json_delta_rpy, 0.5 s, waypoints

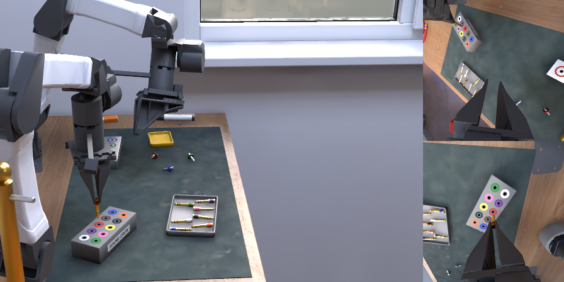R 200 -130 100, 0 1 -100, -100 -9 0, 8. L 312 85 140, -20 -50 -84, -8 86 -50, 22. Camera 135 -1302 767, 22 88 -43, 97 -24 1

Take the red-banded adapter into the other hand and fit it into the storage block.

{"right": {"position": {"x": 1.1, "y": -2.4, "z": -7.5}, "rotation": {"roll": -0.4, "pitch": 0.6, "yaw": -0.1}, "grip": 0.04}, "left": {"rotation": {"roll": 0.2, "pitch": 0.5, "yaw": 0.5}}}
